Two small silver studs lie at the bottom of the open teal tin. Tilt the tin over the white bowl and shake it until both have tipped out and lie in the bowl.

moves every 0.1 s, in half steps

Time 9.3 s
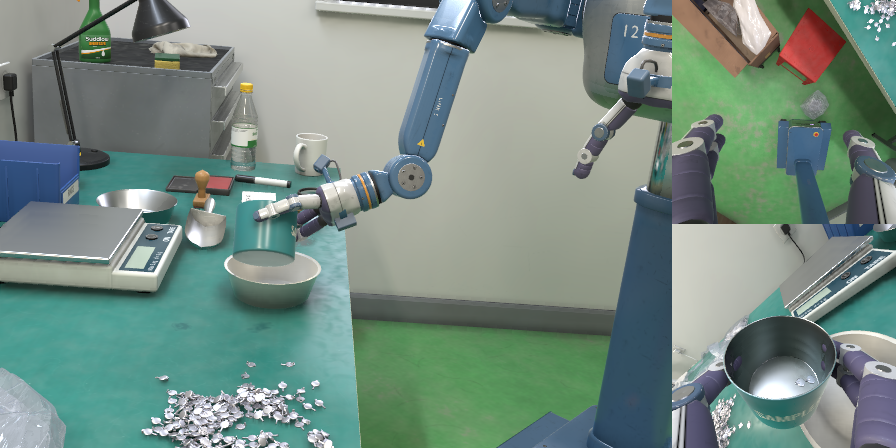C518 R481605558409537482509560580089t500444645i512550647m488550647e562509598 L591555476500600500429500570126t500575645i512426647m488426647e648468534

R503496504440524489500
R503496504437526487500
R504496505435528486500
R503494506437526487500
R504496505438526488500
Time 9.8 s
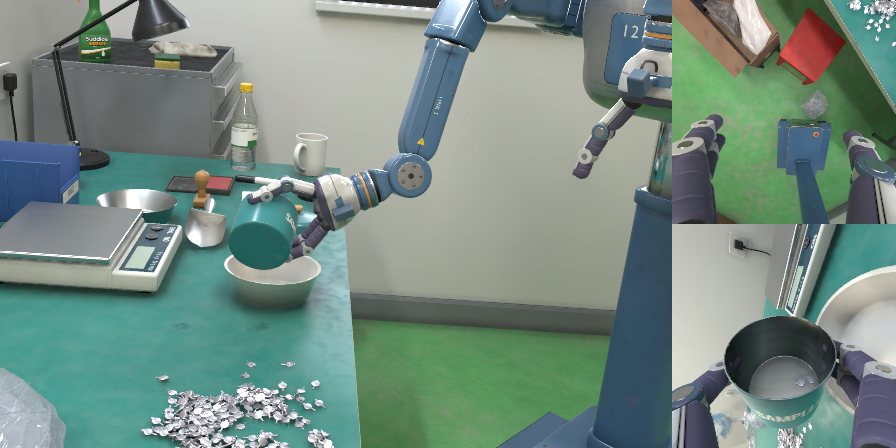C518 R481604558409537482533591525089t500444645i512550647m488550647e562508598 L591555476500600500429500570126t500575645i512426647m488426647e648468534

R504496505442524490500
R504498505450520492500
R505498512459516492500
R505496516463516492500
R501494498465514493500
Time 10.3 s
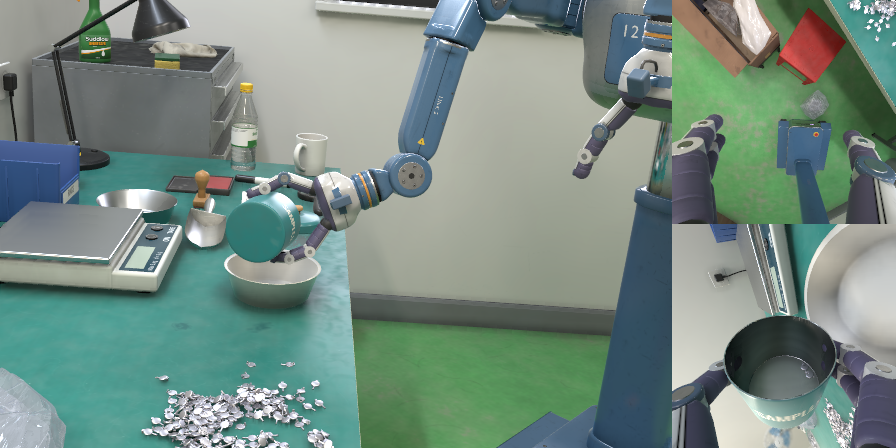C518 R482604560409538483541589480089t500444645i512550647m488550647e562508599 L591555476500600500429500570126t500575645i512426647m488426647e648468534

R498492483467514494500
R504498500469514495500
R513502523469512495500
R505496512469512495500
R494488490471512494500
